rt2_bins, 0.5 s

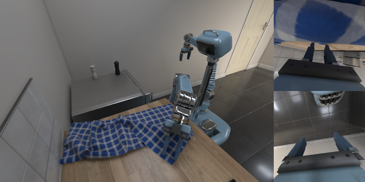R 424 -202 931, 0 0 -100, 0 100 0, 94. L -381 596 936, -47 60 -65, -79 -61 0, 34. Camera -575 806 1405, 77 -33 -55, -41 -91 -4

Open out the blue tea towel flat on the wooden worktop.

0 128 128 128 128 128 128 0 126 127 124 127 128 128 203
